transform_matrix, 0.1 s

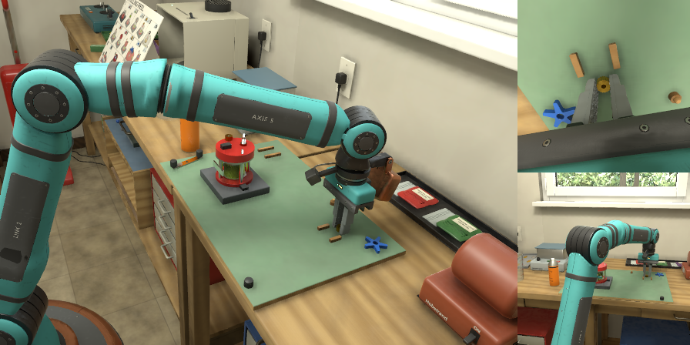R 615 -504 27, 0 1 -100, 33 94 0, 17. Camera -95 -883 621, 64 57 -52, 69 -72 6
matrix: -0.943 0.332 -0.003 0.615 0.332 0.943 0.005 -0.504 0.004 0.004 -1.000 0.027; gripper: 0.017

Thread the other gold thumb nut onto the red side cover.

matrix: -0.943 0.332 -0.002 0.615 0.332 0.943 0.004 -0.503 0.003 0.004 -1.000 0.031; gripper: 0.000
